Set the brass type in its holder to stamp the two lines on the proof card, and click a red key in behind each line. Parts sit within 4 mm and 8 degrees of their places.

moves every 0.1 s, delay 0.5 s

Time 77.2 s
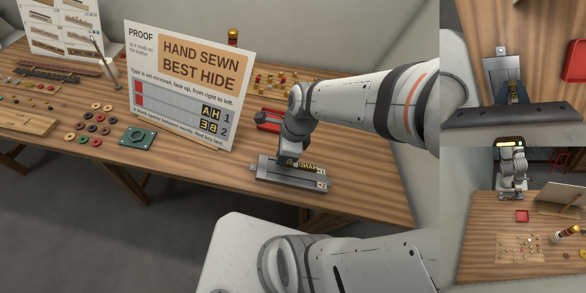C556 R544627322500600500522500597017e544513247

R503502499
hold
hold
hold
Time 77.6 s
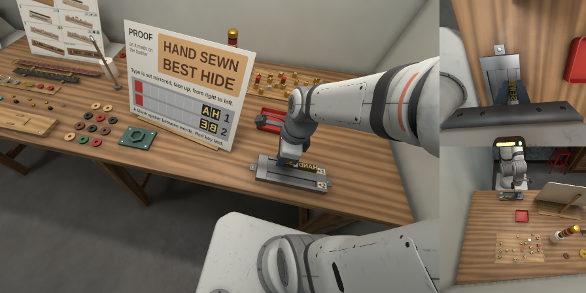C556 R544629322500600500522500597017e544513249

R500500500500500500500
hold
hold
hold
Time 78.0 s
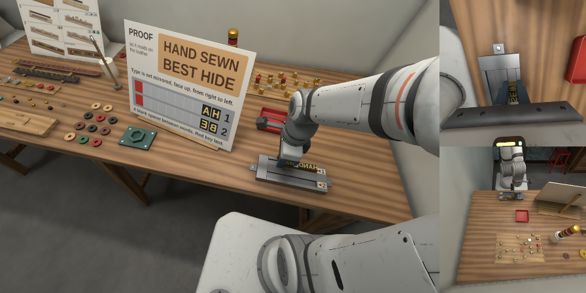C556 R545631322499600500522500597017e544513249

R501500500500500500510
R501500500500500500509
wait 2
R500498500
R501494499
R501489500500500499500
R501483501500499499500
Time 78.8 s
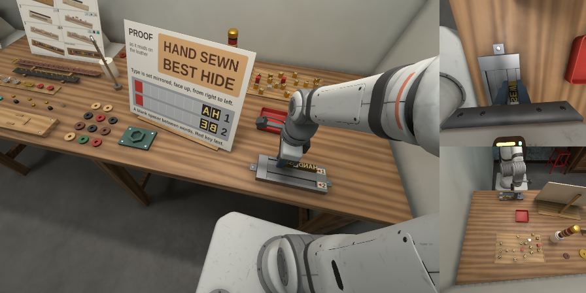C556 R545631322499600500522500597023e544513249

R502482507500498499500
R505488516500495500500
R510495529499490500500
R515499543499485499500
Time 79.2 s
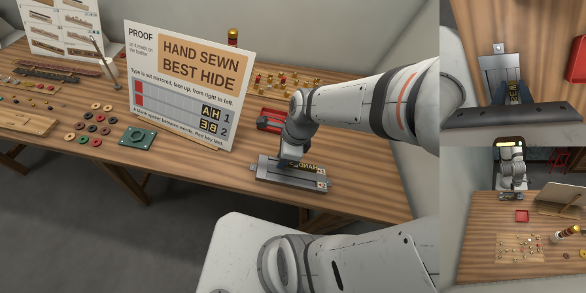C556 R545630321499600500522500597026e544513248

R518499554500481498500
R520500562501479498500
R522500566501477498500
R523500568501477498500
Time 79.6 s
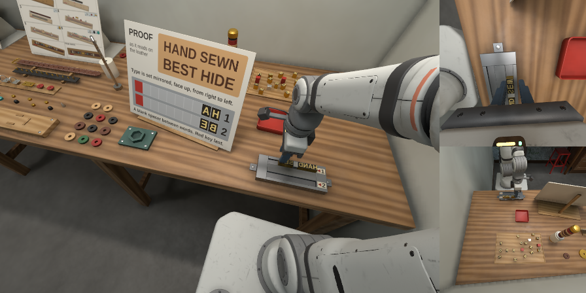C556 R546624325500600500519500598026e544513247

R522500568501477498500
R522499568501477498500
R522499568501476498500
R523499568502476498500
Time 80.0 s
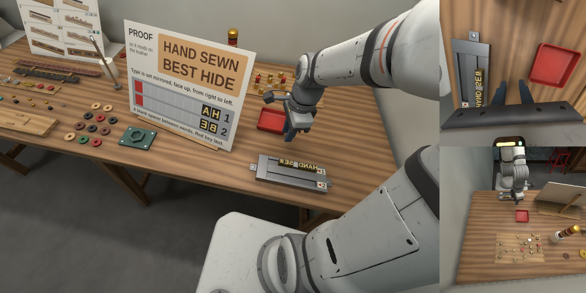C556 R553623345502600500494500600026e545514267

R522500568502476498500
R522500568502477498500
R522500568502477499500
R522499568503477499500
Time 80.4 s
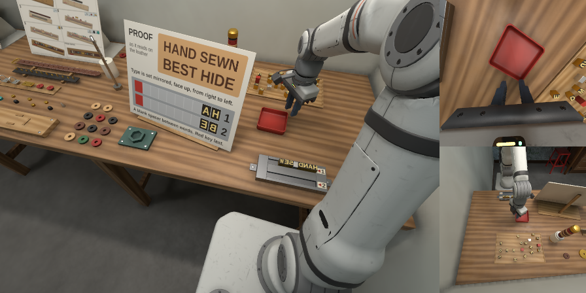C556 R562623372504600501463501593026e549520290

R520500564503478499500
R517502555502481499500
R514505543502485499500
R509508529502490499500
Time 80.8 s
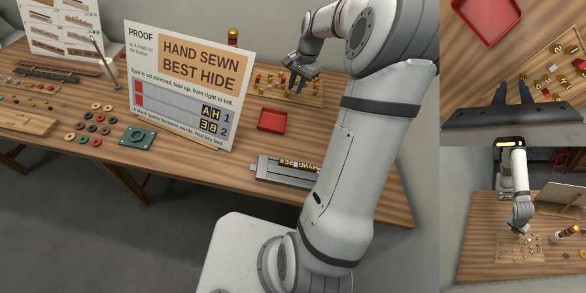C556 R571623400506600504434501576026e553532311

R504509517
R501507507501498500500
R501504502
R500501500
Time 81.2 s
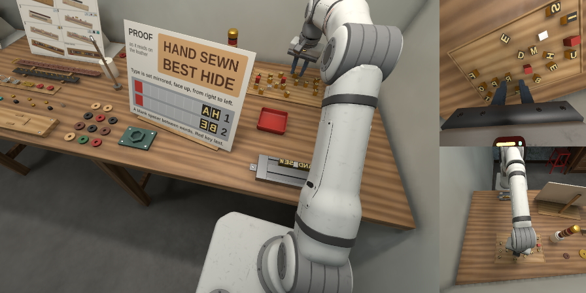C556 R579624425505600507415500553026e559551330

hold
hold
hold
R501502499
